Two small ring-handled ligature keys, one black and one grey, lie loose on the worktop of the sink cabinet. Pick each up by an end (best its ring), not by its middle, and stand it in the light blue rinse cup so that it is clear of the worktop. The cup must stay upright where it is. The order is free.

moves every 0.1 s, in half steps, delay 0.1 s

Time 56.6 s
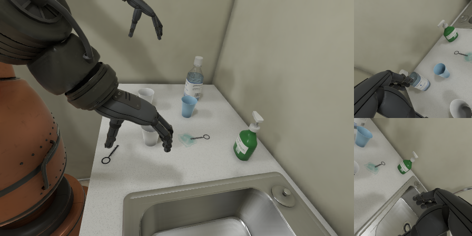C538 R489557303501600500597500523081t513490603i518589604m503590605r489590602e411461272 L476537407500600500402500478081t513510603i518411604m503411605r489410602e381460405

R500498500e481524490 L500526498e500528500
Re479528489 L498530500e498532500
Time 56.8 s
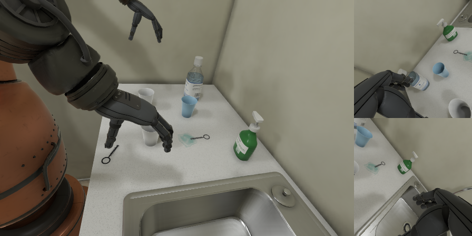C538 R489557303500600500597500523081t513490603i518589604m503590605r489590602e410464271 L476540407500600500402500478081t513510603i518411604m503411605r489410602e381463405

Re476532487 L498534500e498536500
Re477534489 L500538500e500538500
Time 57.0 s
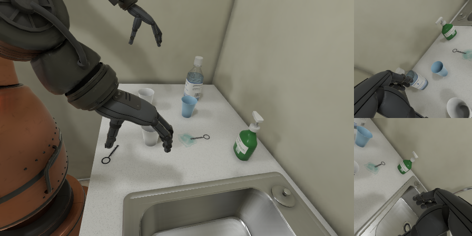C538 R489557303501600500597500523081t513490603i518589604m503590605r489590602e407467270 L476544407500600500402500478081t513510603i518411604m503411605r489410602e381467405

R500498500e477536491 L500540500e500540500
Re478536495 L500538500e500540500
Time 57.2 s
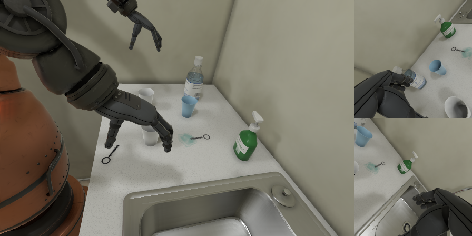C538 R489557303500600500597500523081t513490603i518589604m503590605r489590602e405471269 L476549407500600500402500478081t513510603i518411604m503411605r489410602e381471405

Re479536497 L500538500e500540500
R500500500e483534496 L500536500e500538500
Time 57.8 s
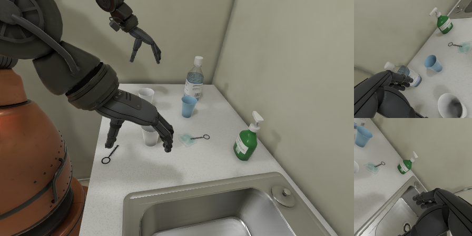C538 R489557303500600500597500523081t513490603i518589604m503590605r489590602e400480268 L476559407500600500402500478081t513510603i518411604m503411605r489410602e381481405

L500510500e500510500
hold
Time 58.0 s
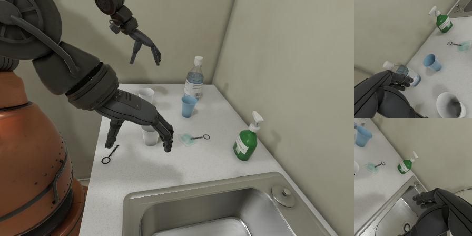C538 R489557303500600500597500523081t513490603i518589604m503590605r489590602e399482268 L476560407500600500402500478081t513510603i518411604m503411605r489410602e381484404

hold
hold
hold
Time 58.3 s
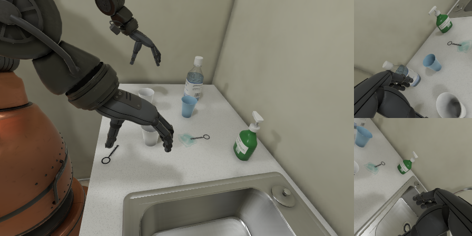C538 R489557303500600500597500523081t513490603i518589604m503590605r489590602e399482268 L476560407500600500402500478081t513510603i518411604m503411605r489410602e381484404

hold
Li499500500m500511500r500504501
Li497500500m500533492r500524499
Li496500500m501547473r501550481
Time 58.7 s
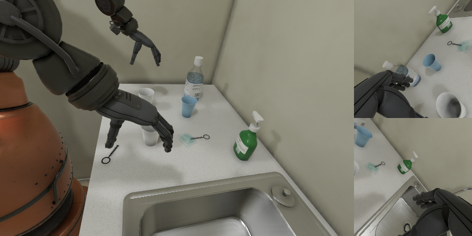C538 R489557303500600500597500523081t513490603i518589604m503590605r489590602e399482268 L476560407500600500402500478081t513510603i517411604m503418605r489413603e381484404

Li496500500m502538461r502549460
Lm502519467r503528457
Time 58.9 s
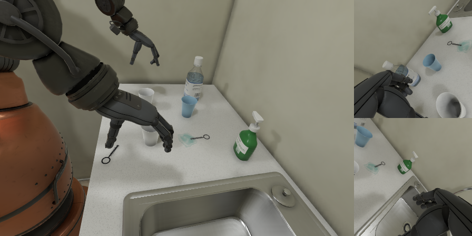C538 R489557303500600500597500523081t513490603i518589604m503590605r489590602e399482268 L476561407500600500402500478070t513510603i515411604m504445596r489438600e381484404

Lm501505483r501507473
hold
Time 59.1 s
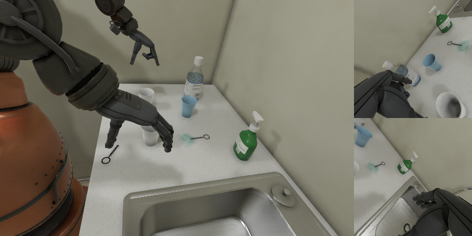C538 R489557303500600500597500523081t513490603i518589604m503590605r489590602e399482268 L476560407500600500402500478061t513510603i513411604m505463566r492466562e381484404

Lm500500498r500500497
L503500497t500493501i500508500
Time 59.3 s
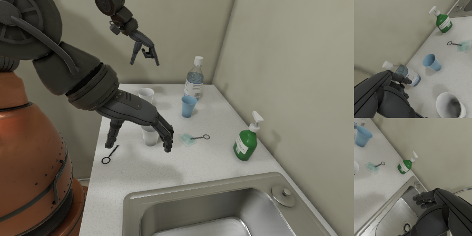C538 R489557303500600500597500523081t513490603i518589604m503590605r489590602e399482268 L476560407500600500402500478061t513510603i513411604m505463563r491466557e381484404

L512506491500502500500t500489498i500516492r500500499
L527512483500504500500t500488494i500515489
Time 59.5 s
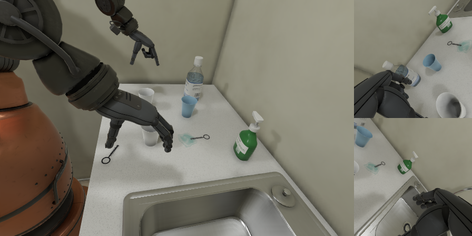C538 R489557303500600500597500523081t513490603i518589604m503590605r489590602e399482268 L476561407500600500402500478058t513509604i513414604m505463562r492466556e381484404

L546520471500508500500t500488488i500511488
L563526461502512500500t500489489i500508494
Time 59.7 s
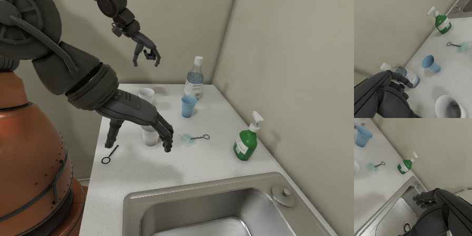C538 R489557303500600500597500523081t513490603i518589604m503590605r489590602e399482268 L479562405500600500402500479042t513499602i513428598m505463562r492466556e384484404

L573530454501516498500t500490492i500503497
L579530451501518498500t500497496i500503499
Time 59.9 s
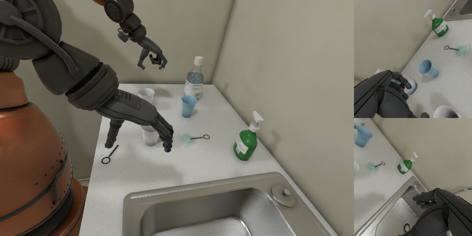C538 R489557303500600500597500523081t513490603i518589604m503590605r489590602e399482268 L486565401500600500401500484032t513492594i513433592m505463562r491466556e391486403

L581532450501520498500t500498499
L579532453501522498500t500498500i500502500
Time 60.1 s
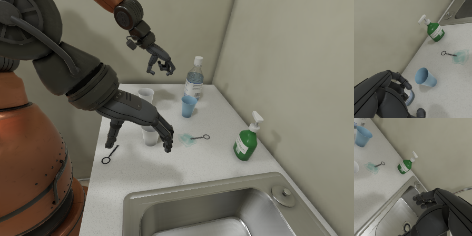C538 R489557303500600500597500523081t513490603i518589604m503590605r489590602e399482268 L497569394500600501400500492026t513488590i513434591m505463562r491466556e404492401

L579532453501522498500t500498500i500501500
L577532453503522497500t500498500i500503500r500500499
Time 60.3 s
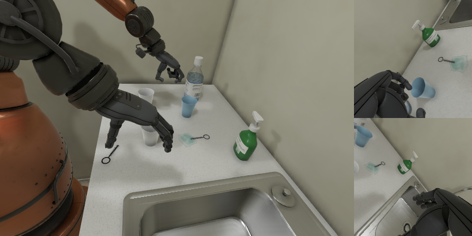C538 R489557303500600500597500523081t513490603i518589604m503590605r489590602e399482268 L503572390501600501400501499025t513487591i513435591m505463562r491466556e408495401

L577534451503522497500t501500500i500499500r500500499
L577536451501522498500i500499500r501500500
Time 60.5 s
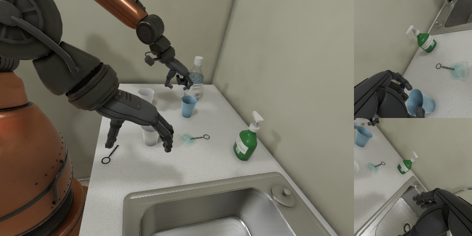C538 R489557303500600500597500523081t513490603i518589604m503590605r489590602e399482268 L512575385502600502400501507024t513486591i513436591m505463562r491466555e416501400

L575540453501524498500r500500501
L573546454501524498500
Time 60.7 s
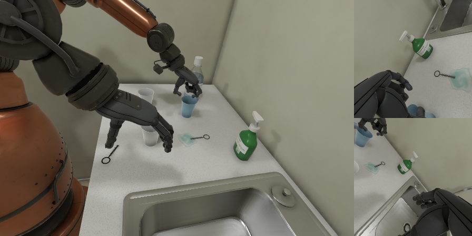C538 R489557303500600500597500523081t513490603i518589604m503590605r489590602e399482268 L522580378502600503402502518024t514486591i513435591m505463562r492466555e427514398

L572550456501522498500
L566556460501520498500t499500500
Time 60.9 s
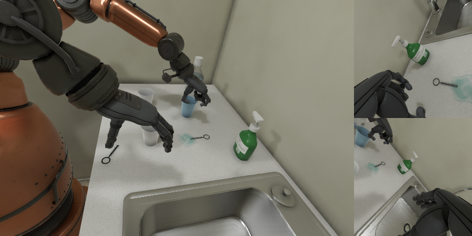C538 R489557303500600500597500523081t513490603i518589604m503590605r489590602e399482268 L530586373503600503404502527024t514486591i513435591m505463562r492466556e434525395

L554560467501516498500
L540556476501512498500
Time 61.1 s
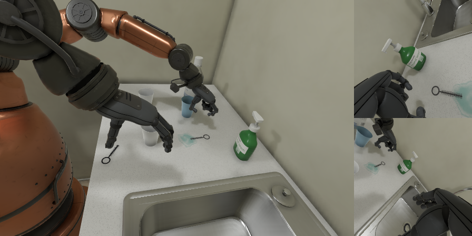C538 R489557303500600500597500523081t513490603i518589604m503590605r489590602e399482268 L537592368503600503406502534024t513486591i513435591m505463562r492466556e439537390

L523542486
L511526495
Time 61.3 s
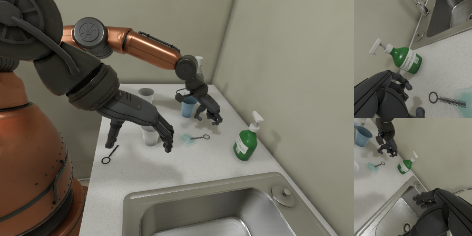C538 R489557303500600500597500523081t513490603i518589604m503590605r489590602e399482268 L540597366504600504407502537024t513486591i513435591m505463562r492466556e441542387

L504510499
hold
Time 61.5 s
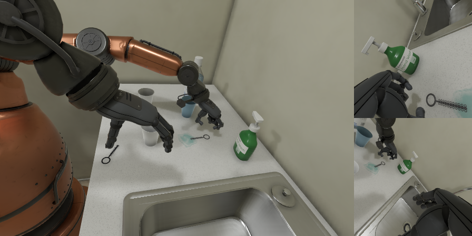C538 R489557303500600500597500523081t513490603i518589604m503590605r489590602e399482268 L541601366504600504407503538024t513486591i513435591m505463562r492466556e442547385

hold
hold
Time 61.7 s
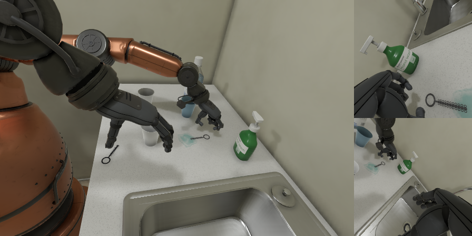C538 R489557303500600500597500523081t513490603i518589604m503590605r489590602e399482268 L541601366504600504407503538024t513486591i513435591m505463562r492466556e442547385

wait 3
L500498500
hold
hold
L502510500500498500500t500502500i499496500
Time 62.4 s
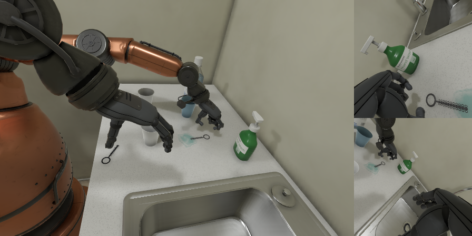C538 R489557303500600500597500523081t513490603i518589604m503590605r489590602e399482268 L541600366505600504407503537024t513486591i513435591m505463562r492466556e442547385

L504524499502496500500t499504500
L502540500502494500500
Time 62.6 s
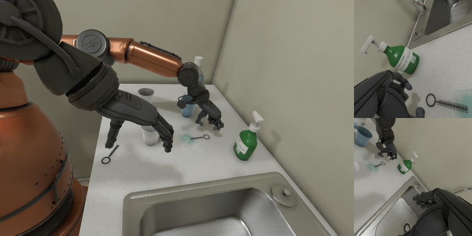C538 R489557303500600500597500523081t513490603i518589604m503590605r489590602e399482268 L542602366504600504407503536026t513487591i513433591m505463562r492466556e442549384

L502548500t500503500
L500542500500498500500i500499500
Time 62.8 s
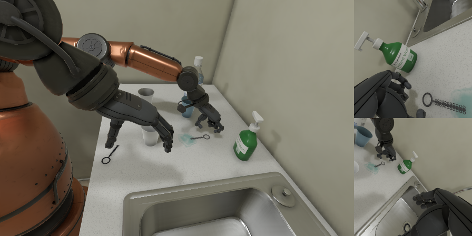C538 R489557303500600500597500523081t513490603i518589604m503590605r489590602e399482268 L542605366505600505406503535029t512489591i513432591m505463562r492466556e442550384

L500530500
L500518500
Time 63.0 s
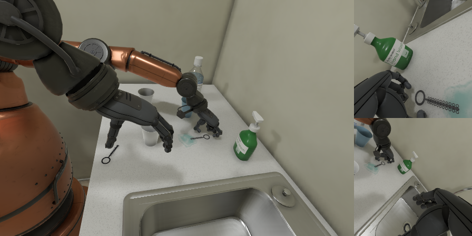C538 R489557303500600500597500523081t513490603i518589604m503590605r489590602e399482268 L542610366504600505406503534031t513490591i513431591m505463562r492466556e442553383

L500512500
hold
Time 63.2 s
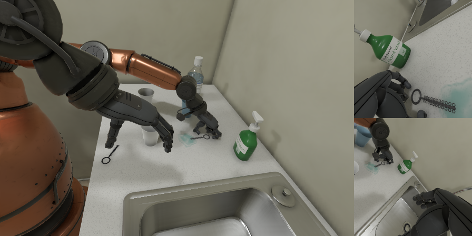C538 R489557303500600500597500523081t513490603i518589604m503590605r489590602e399482268 L542612366505600505406503534031t513491591i513431591m505463562r492466556e442554383

hold
L500504498t501497500i501505500
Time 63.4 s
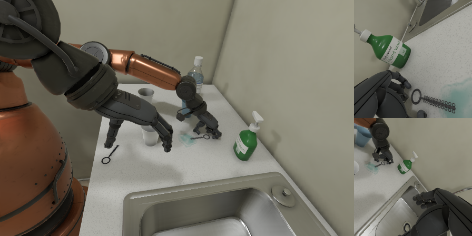C538 R489557303500600500597500523081t513490603i518589604m503590605r489590602e399482268 L542612366505600505406503534031t513490591i513431591m505463562r492466556e443555382

L501500496t501495500
Li500505500
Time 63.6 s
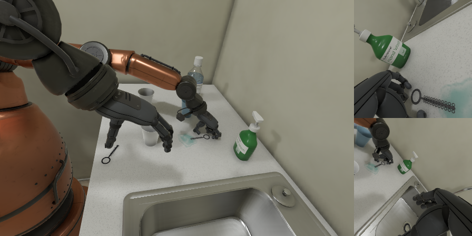C538 R489557303500600500597500523081t513490603i518589604m503590605r489590602e399482268 L542612365504600505406502534027t513488591i514434591m505463562r492466556e443555382

Lt501495500i500505500
Li500505500
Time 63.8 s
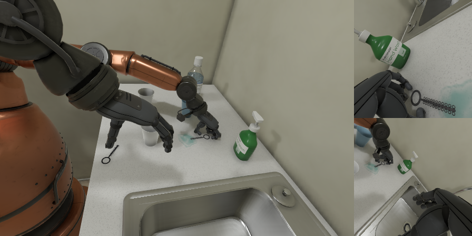C538 R489557303500600500597500523081t513490603i518589604m503590605r489590602e400482268 L542612365504600505406502534023t513486591i514437591m505463562r492466556e443555382

Li500505500
Lt500498500i500505500
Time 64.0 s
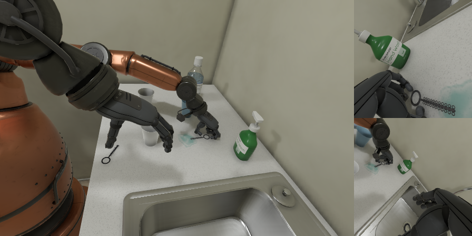C538 R489557303500600500597500523081t513490603i518589604m503590605r489590602e400482268 L542612365504600505406503534020t514484591i514440591m505463562r492466556e443555382

Lt500498500i500505500
Lt500496500i500505500
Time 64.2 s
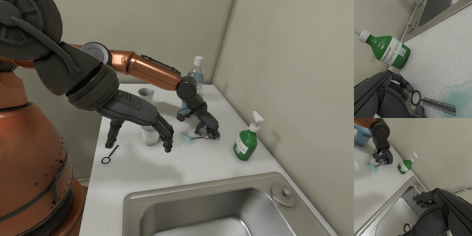C538 R489557303500600500597500523081t513490603i518589604m503590605r489590602e400482268 L542612365504600505406503534018t514483591i514443591m505463562r492466556e443555382

Lt501496500i501505500
Lt501496500i501505500
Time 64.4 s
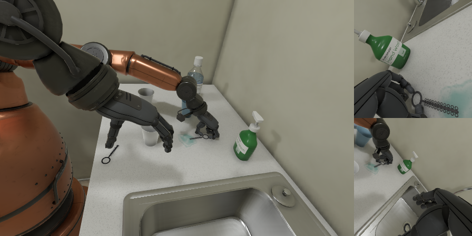C538 R489557303500600500597500523081t513490603i518589604m503590605r489590602e399482268 L542612365504600505406503534014t514481591i515445592m505463562r492466556e443555382

Lt500500499i500501499
Lt500497498i500503498m500500498r500500498
Lt500496498m500500497
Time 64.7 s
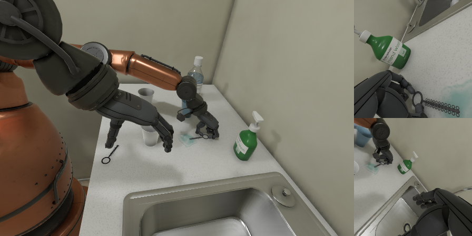C538 R489557303500600500597500523081t513490603i518589604m503590605r489590602e399482268 L542612365505600505406503534014t514481591i515446592m505463562r492466556e443555382

Li501504499r500500497
Lm500500497
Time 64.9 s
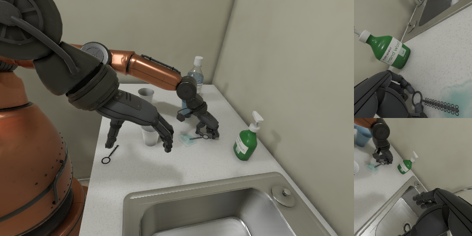C538 R489557303500600500597500523081t513490603i518589604m503590605r489590602e400482268 L542612365505600505406503534013t514480591i514445592m505463560r492466554e443555382

L500496500r500500498
L500492500i501506498m500500497r500500498
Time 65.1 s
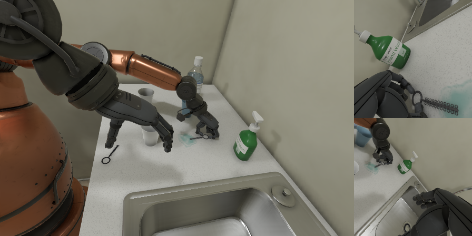C538 R489557303500600500597500523081t513490603i518589604m503590605r489590602e399482268 L542612365505600505406503534013t514479591i515445592m505463558r492466553e443555382

L500482500
L498470500m500500497r500500498
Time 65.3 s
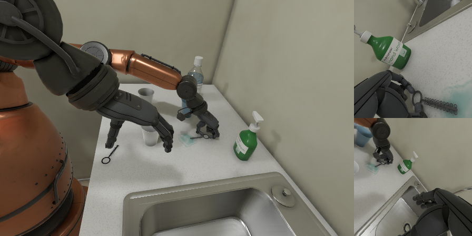C538 R489557303500600500597500523081t513490603i518589604m503590605r489590602e399482268 L542611365504600505406503534012t514479591i515445592m505463557r492466552e443554382

L499456502503500497500
L497446505506500492500
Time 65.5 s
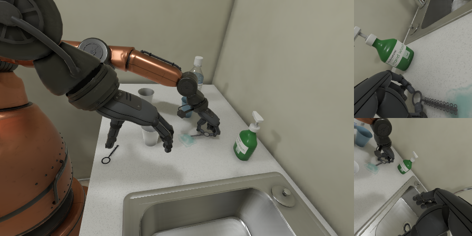C538 R489557303500600500597500523081t513490603i518589604m503590605r489590602e399482268 L542606365505600506406503534013t514479591i515445592m505463555r492466550e442549383

L494440508509500488500r500499498
L491442512515500484500
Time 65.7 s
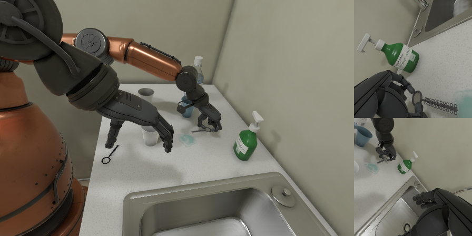C538 R489557303500600500597500523081t513490603i518589604m503590605r489590602e399482268 L542601366508599508406505534012t514479591i515445592m505463554r492466550e442546384

L489448515516500482500
L490454517518500481500
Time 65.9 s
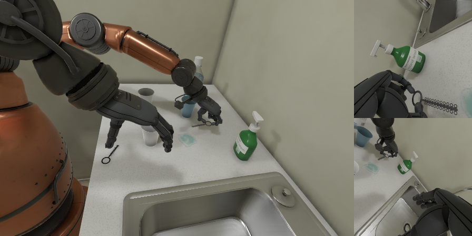C538 R489557303500600500597500523081t513490603i518589604m503590605r489590602e399482268 L541594368517597515407511535012t514479591i515445592m505463554r492465548e438532387

L491458521518500481500
L489462521518502481500
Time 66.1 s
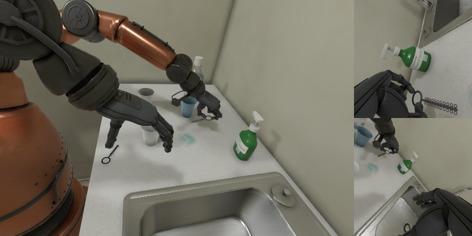C538 R489557303500600500597500523081t513490603i518589604m503590605r489590602e400482268 L541589371524595522408515536012t514479591i515445592m505463554r492465548e435525385

L487466522518502481500
L487468524518500481500
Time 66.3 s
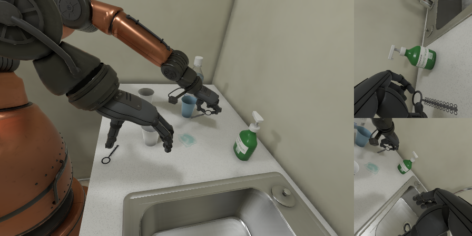C538 R489557303500600500597500523081t513490603i518589604m503590605r489590602e400482268 L539585373531591528409519538012t514479591i515445592m505463554r492465548e433519382

L488470526516500482500
L486470528516500482500
